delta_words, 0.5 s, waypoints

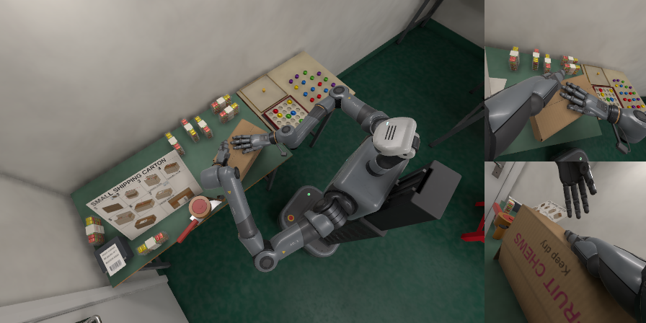R 10 1046 513, -48 88 -3, -88 -48 -1, 28, tips 59 103 74, 33 142 98, 6 153 101, -22 144 96. L -39 889 409, 74 58 33, 60 -36 -71, 28, tips 57 -103 74, 33 -142 97, 6 -153 102, -22 -144 97. Base. Camera 1968, -2 92 40, 100 2 0

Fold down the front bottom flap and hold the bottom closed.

R down 10 near 1 tipaway 1 ccw 1 tipright 2 close 1t500500500i500500498m500500500r500500500 L left 8 up 17 near 11 tipaway 0 open 1i500500500m500500500r501500500 B500500500
